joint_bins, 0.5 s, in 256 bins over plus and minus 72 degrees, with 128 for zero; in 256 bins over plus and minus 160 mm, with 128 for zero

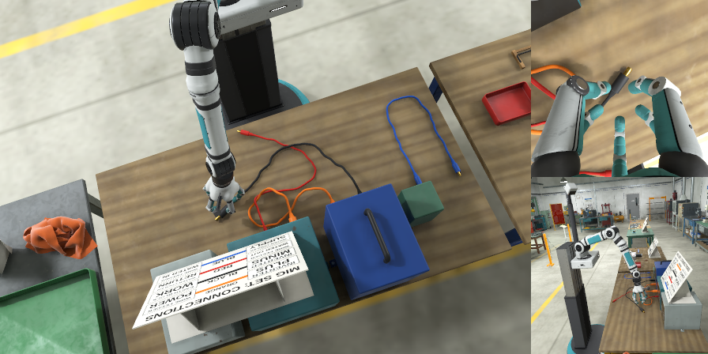R joints 20 62 95 147 -15 0, 582 -226 94, 11 -20 -97, -97 -21 -7, 54, tips 0 -35 147, 33 -11 147, 20 29 146, -20 29 147, -34 -11 147. Torso joints 916. Base. Camera 1053 -79 1490, -34 1 -94, 30 95 -10

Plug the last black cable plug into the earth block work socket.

130 139 117 128 128 128 87 128 128 128 128 128 128 128 128 128 128 128 128 128 128 128 128 128 128 128
